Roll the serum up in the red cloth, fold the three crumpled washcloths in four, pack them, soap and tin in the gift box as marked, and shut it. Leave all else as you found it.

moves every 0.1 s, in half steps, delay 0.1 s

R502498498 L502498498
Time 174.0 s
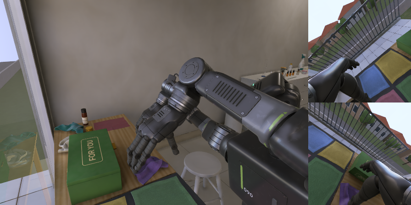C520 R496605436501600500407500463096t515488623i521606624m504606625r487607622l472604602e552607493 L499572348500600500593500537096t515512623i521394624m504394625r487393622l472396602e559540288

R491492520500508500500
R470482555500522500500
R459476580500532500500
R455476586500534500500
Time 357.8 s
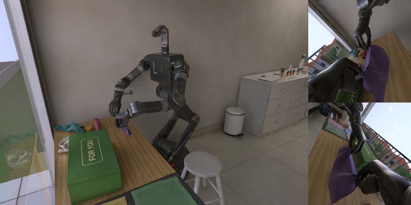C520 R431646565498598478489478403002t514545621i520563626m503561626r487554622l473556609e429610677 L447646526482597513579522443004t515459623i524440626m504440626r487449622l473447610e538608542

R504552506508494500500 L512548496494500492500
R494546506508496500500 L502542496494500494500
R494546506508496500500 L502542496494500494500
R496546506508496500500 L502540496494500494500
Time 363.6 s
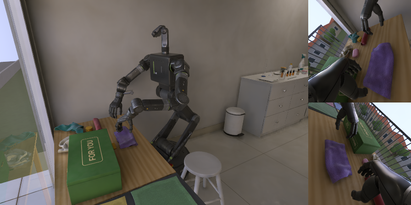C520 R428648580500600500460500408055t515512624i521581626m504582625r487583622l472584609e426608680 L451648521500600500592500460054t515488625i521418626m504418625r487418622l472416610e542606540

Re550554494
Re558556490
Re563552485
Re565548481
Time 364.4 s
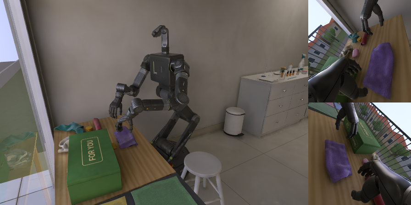C520 R428648580500600500461500408055t515512624i521581626m504582625r487583622l472584609e454629673 L451648521500600500592500460054t515488625i521418626m504418625r487418622l472416610e542606540

R500498504
hold
hold
hold
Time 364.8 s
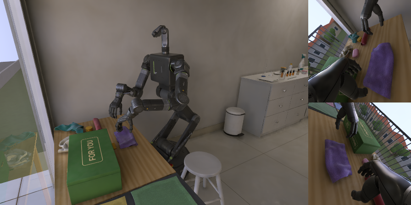C520 R428648580500600500461500408055t515512624i521581626m504582625r487583622l472584609e458630671 L451648521500600500592500460054t515488625i521418626m504418625r487418622l472416610e542606539

hold
R485490517498502502500t500501500i500499500m500499500r500499500l500499500e477496521 L489506536500512500500
R467482533496504502500i499500500m500499500r500498500l500498500e452490544 L477516571500524500500i500501500m500501500r500501500
R460480544494506502500t500506500i500497500e438484554 L470520589500530500500
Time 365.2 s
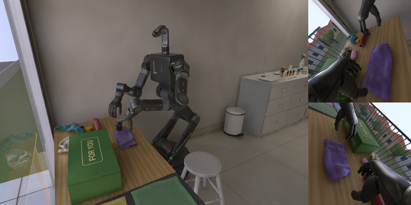C520 R424646583499600499460499409054t515512624i521581626m504581625r487582622l472583609e453629675 L449650528500600500588500453054t515488625i521418626m504418625r487418622l472416610e540607541

R460480544494506500500t500502500i500498500m500498500r500498500e438480556 L470518589500530500500t501499500i500500499l500501500
R462480542496504500500t500504500i500497500r500498500l500499500e446478552 L472518589500530500500i500501500
R462480540496504502500t500501500m500498500r500498500l500499500e466484541 L473518585500528500500r500501500
R462478540496504502500t500503500i500498500l500498500 L473518585500528500500t500495500i500503500m500502500l500501500
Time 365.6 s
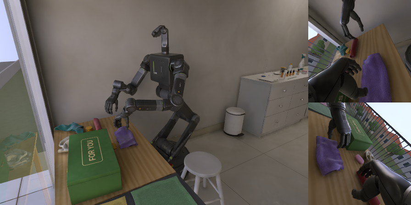C520 R416643591498600495456495410048t515516624i521578626m504579625r487580622l472582609e442625686 L442655546500600500576500435053t515487625i521419626m504419625r487419622l472417610e533611545

R462480542496504502500t500507499i500496499m500498499r500498500l500498500 L471518585500528500500t500499500i500501500r500501500
R462480542496504502500t500501500i500499500m500499500 L471518585500528500500t500496500i500502500r500501500
R463482537496504502500t500499500m500498500 L473522583500528500500t500501500i500499500
R477486525 L480534561500518500500i500499500
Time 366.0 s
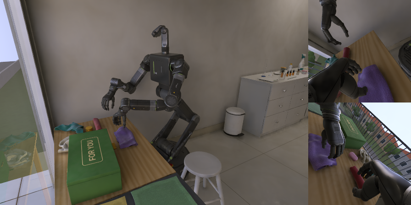C520 R407639600496600493454491412043t515519624i521577625m504578625r487578622l472580609e439624693 L436659564500600500560499420048t515484625i521421625m504421625r487420622l472418610e524613552

R492494510498502500500m500499500 L489546534i500499500
L497542514
L500532504i500501500
L502526498
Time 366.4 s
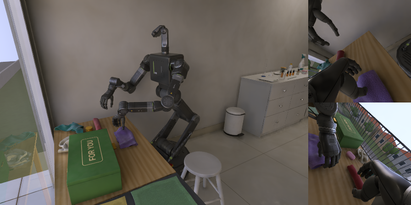C520 R406638601496600492453491412045t515517624i521577626m504577625r487578622l472580609e439624695 L434668569501600500558500419050t515485625i521420625m504421625r487420622l472418610e521616556

R502498500 L502526500
L502524502
L502524502
L502514500
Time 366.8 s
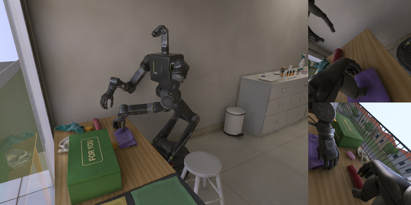C520 R406638601496600492453491412045t515517624i521577626m504577625r487578622l472580609e439624694 L434674569500600500558500419049t515485625i521421625m504421625r487420622l472418610e521617557

hold
Lt500498500i500501500m500501500r500505500l500504500
Lt500493499i500504499m500502499r500507500l500507500
Lt500498500i500501500m500501500r500504500l500502500
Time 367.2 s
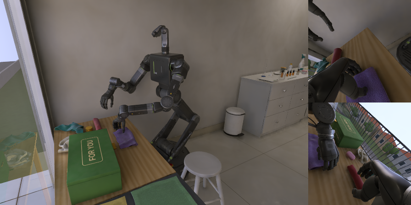C520 R406638601496600492453491412045t515517624i521577626m504577625r487578622l472580609e439624694 L434674569501600499558499419048t515485624i521422625m504422625r487424622l472421610e521617557

Lt500492499i500504500m500502500r500503500l500504500
Lt499500500i500499500m500500501r500500499l500501500
Lt500490499i500505500m500502500r500502500l500503499
Lt501481497i500509499m500505499r500503500l500503499
Lt502477495i500512498m500506498
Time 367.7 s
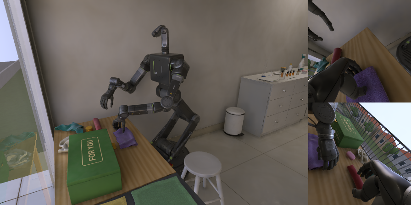C520 R406638601496600492453491412045t515517624i521577626m504577625r487578622l472580609e439624694 L434674569501600499558499419038t515479624i521427625m504424625r487427622l472426609e521617557

Lt502475493i500513497m500508498r500504500l500503500
Lt501486496i500508498m500507499r500505500l500504500
Lt500497500i500504500m500504500r500505500l500505500
Lt500504503i500500501m500502501r500505500l500505500
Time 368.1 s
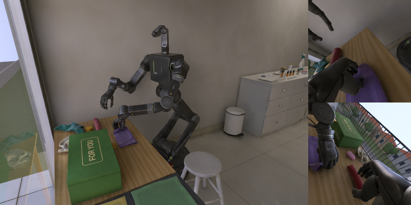C520 R406638601496600492453491412045t515517624i521577626m504577625r487578622l472580609e439624694 L434674569501600500558499419011t516460620i521437623m504432624r487433622l472430609e521617557

Lt500505503
Lt500507503i500499501r500501500l500501500
Lt500512504i500497501m500501501r500498500l500498500
Lt499513504
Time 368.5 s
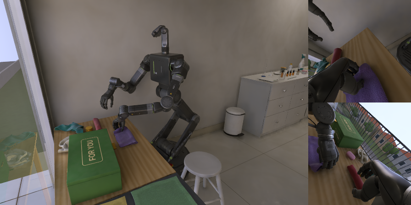C520 R406638601496600492453491412045t515517624i521577626m504577625r487578622l472580609e439624694 L434674569500600500558500419015t515464622i521435625m504432625r487435622l472433609e521617557

Lt500509503i500500501m500501501r500501500l500501500
Lt500502501i500501500m500501500r500505500l500505500
Lt501494499i500505499m500502499
Lt501490497i499507498m500504498r500504500l500504500
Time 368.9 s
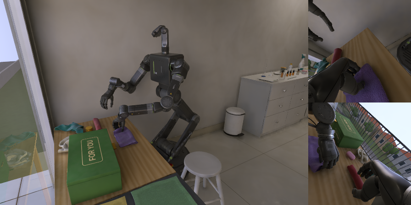C520 R406638601496600492453491412045t515517624i521577626m504577625r487578622l472580609e439624694 L434674569500600500558500419017t515467623i521435625m504434625r487437622l472436609e521617557

Lt501489497i499507498
Lt502485495i499508498m500505499
Lt502484494i500509497m500505499r500501500
Lt503479491i500512496m500507498r500502500l500501500
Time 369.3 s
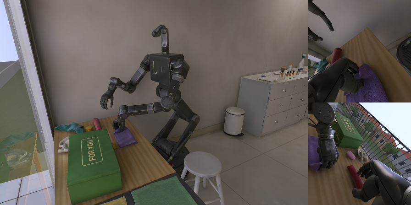C520 R406638601496600492453491412045t515517624i521577626m504577625r487578622l472580609e439624694 L434674569500600500558499419007t516460622i520440624m504437624r487439622l472437609e521617557

Lt503479490i500512496l501502500
Lt503479490i499513496m501507498r500502500
Lt503479490r500502500l500502500
Lm501507498
Lt503478490i500514495r500502500l500502500
Lm500507498
hold
Lt503477489i499515494r500502499l500501500
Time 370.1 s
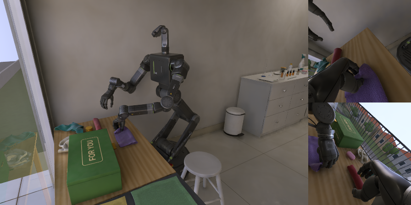C520 R406638601496600492453491412045t515517624i521577626m504577625r487578622l472580609e439624694 L434674569500600500558500419004t516459622i521440625m504439624r487442622l473441609e521617557

Lm500508497
L504490498
L506478494
L506470490
L504464492l500501500
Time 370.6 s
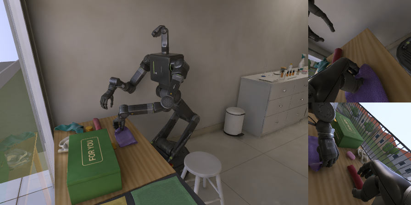C520 R406638601496600492453491412045t515517624i521577626m504577625r487578622l472580609e439624694 L435672568500600500558499419003t516458622i520440625m504440624r487444621l472442609e522616556

L504464492
L504468494
L504480496
Lr500501500
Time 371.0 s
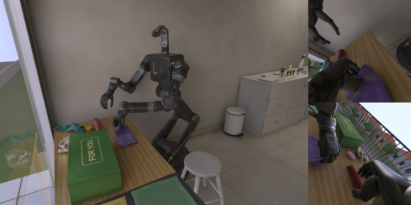C520 R406638601496600492453491412045t515517624i521577626m504577625r487578622l472580609e439624694 L435665566500600500558500419003t516458622i520440625m504440624r487444621l472443609e523615554

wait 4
L502498500
hold
hold
L506488492
L509480484
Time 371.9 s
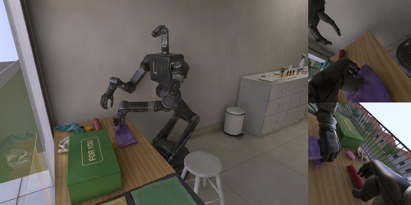C520 R406638601496600492453491412045t515517624i521577626m504577625r487578622l472580609e439624694 L436664565501600500558500419003t516458622i520440625m504440624r487444621l472443609e523615553

L511474480t503477489
L509476482
L509474480i500516494
L509476480
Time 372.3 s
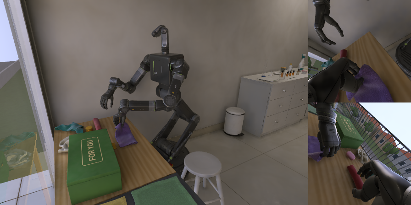C520 R406638601496600492453491412045t515517624i521577626m504577625r487578622l472580609e439624694 L438659561500600500558500419003t516458622i521440625m503440624r487444621l472443609e525613551

L511480478
L513484475m501507497
L513484473
L513484471
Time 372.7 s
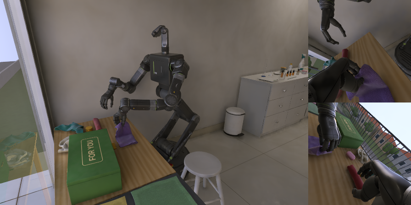C520 R406638601496600492453491412045t515517624i521577626m504577625r487578622l472580609e439624694 L440656555500600500558500419003t517458622i522440625m504440624r487444621l472443609e526611548

L513484471
L513486471
L513492471
L513498469
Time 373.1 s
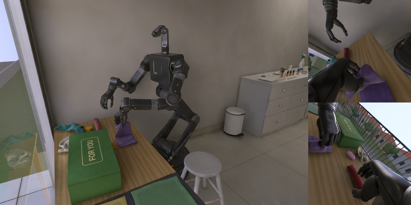C520 R406638601496600492453491412045t515517624i521577626m504577625r487578622l472580609e439624694 L443653549500600500558500419003t517458622i522440625m504440624r487444621l472443609e528609546

L513502469
L515502469
L515502469
L513502469
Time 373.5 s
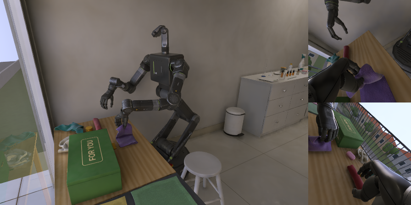C520 R406638600496600492453491412045t515517624i521577626m504577625r487578622l472580609e439624694 L446654542500600500558500419003t517458622i522440625m504440624r487444621l472443609e529608544

L511506474
L511510478
L509512480
L509514480
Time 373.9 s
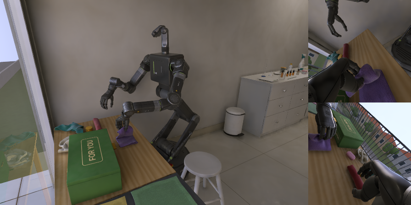C520 R406638600496600492453491412045t515517624i521577626m504577625r487578622l472580609e439624694 L448657537500600500558500419003t517458622i522440625m504440624r487444621l472443609e529607544

L509514480
L509512482
L506506490
L502500498
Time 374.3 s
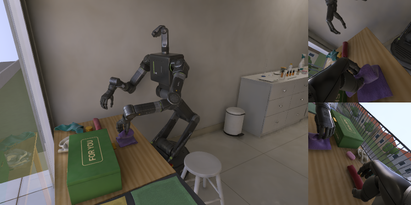C520 R406638600496600492453491412045t515517624i521577626m504577625r487578622l472580609e439624694 L449660533500600500558500419003t517458622i522440625m504440624r487444621l472443609e529607544

hold
hold
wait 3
L502506502
L502516504
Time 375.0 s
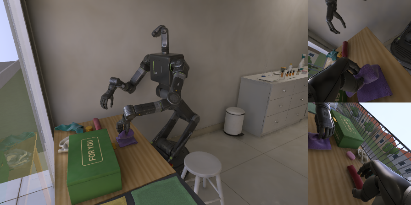C520 R406638600496600492453491412045t515517624i521577626m504577625r487578622l472580609e439624694 L449660533500600500558500419003t517458622i522440625m504440624r487444621l472443609e529607544

L502520504
L502520504
L502520504
L502520504
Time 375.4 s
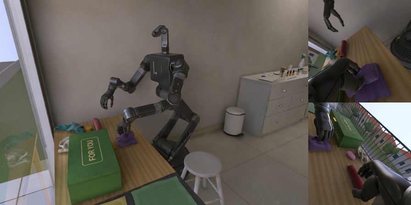C520 R406638600496600492453491412045t515517624i521577626m504577625r487578622l472580609e439624694 L449665533500600500558500419003t517458622i522440625m504440624r487444621l472443609e528608545

L502520504
L502518504t502479490i498515494
L502510502t501482492i498514495m500506498
L504502498t501483493i498513496
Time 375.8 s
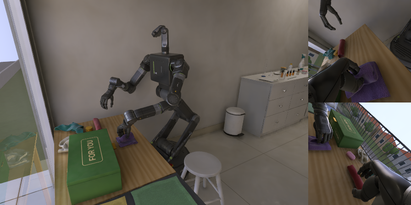C520 R406638600496600492453491412045t515517624i521577626m504577625r487578622l472580609e439624694 L450669533500600500558500419003t516458622i521440625m504440624r487444621l472443609e528609546

Lt501488496i499510497m500505499r500499500l500499500
L504498496t500501500i500504499m500501500r500496500l500495500
L504498496t499509502i501499500m500498501r500494500l500493500
L502498496t499510502l500495500
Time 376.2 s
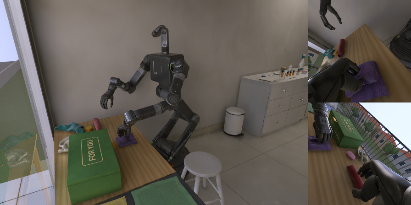C520 R406638601496600492453491412045t515517624i521577626m504577625r487578622l472580609e439624694 L450669532500600500558500419007t516461623i521440625m504440625r487441621l472439609e528609546

L502498496t499512502i500495500m500495500r500494500l500494500
L502496498i500497500m500498500r500498500l500498500
L504496498t500507500i500493500m500495500r500495500l500495500
L504496496t500501500i500496500m500499500r500498500l500498500
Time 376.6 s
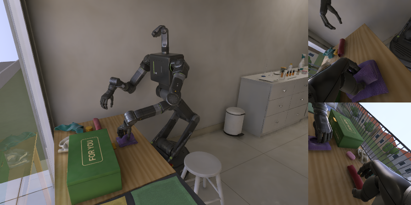C520 R406638600496600492453491412045t515517624i521577626m504577625r487578622l472580609e439624694 L450669531500600500558500419022t515473625i521435625m504436626r487436621l472434609e528609546

Lt500503500i500492500m500495500r500494500l500494500
L502496496t500500499i500496500m500498500r500497500l500498500
L502496496t500505500i500492500m500494500r500494500l500494500
L502496498i500498500
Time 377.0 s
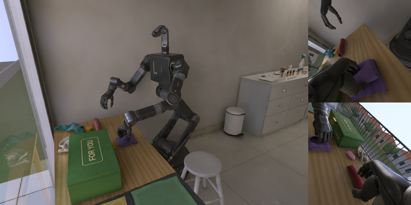C520 R406638600496600492453491412045t515517624i521577626m504577625r487578622l472580609e439624694 L451669530501600500558500419030t515475624i521428625m504432626r487431621l472429609e528608545

L502496500
Li500502500
hold
hold
L502494498t500501500i500499500m500499500r500499500l500499500
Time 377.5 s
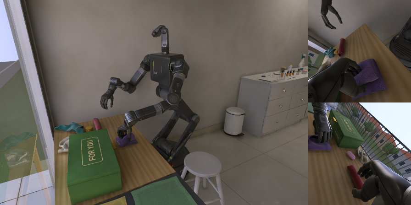C520 R406638600496600492453491412045t515517624i521577626m504577625r487578622l472580609e439624694 L451668530500600500558500419035t515478625i521428625m504428626r487428621l472426609e528608545

L504488496t500502500m500498500r500498500l500498500
L506484494i500498500
L506484494
L506486494t500502500i500498500m500498500r500498500l500498500
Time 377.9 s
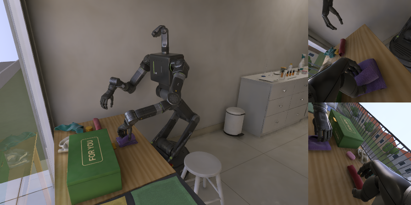C520 R406638600496600492453491412045t515517624i521577626m504577625r487578622l472580609e439624694 L452666529500600500558500419039t515480625i521426625m504426626r487426621l472424609e529607544

L506486494
L508488490500498500500t500503500i500498500m500497500r500497500l500497500
L507488486500496500500t501502500m500499500e508490490
L507488486500496500500t501503500i500498500m500498500r500497500l500497500
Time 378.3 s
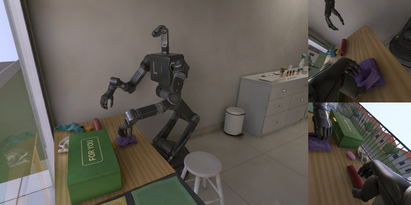C520 R406638600496600492453491412045t515517624i521577626m504577625r487578622l472580609e439624694 L453664526500600500559500420044t515482625i521424625m504424626r487423621l472421609e530606543

L507488486500496500500t500501500r500499500l500499500
L509488486500494500500t500503500i500497500m500497500r501497500l500498500
L509488484500494500500
L509492484500494500500
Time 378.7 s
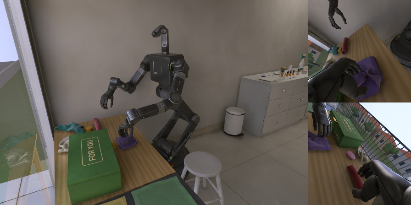C520 R406638600496600492453491412045t515517624i521577626m504577625r487578622l472580609e439624694 L455662523500600500562500422049t515485625i521421625m504421626r488421621l472419609e531605541

L509496482500494500500
L511498482500492500500
L511498482500492500500
L511498484498492500500
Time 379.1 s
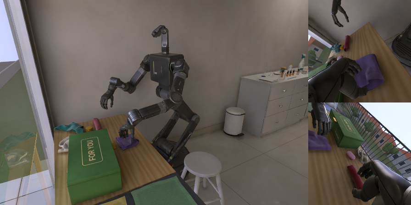C520 R406638600496600492453491412045t515517624i521577626m504577625r487578622l472580609e439624694 L457662518500600500567500425050t515486625i521421625m504421626r488420621l472419609e533604540

L509498484498492500500
L509494486500490500500
L509488486500488500500
L510486488500486500500
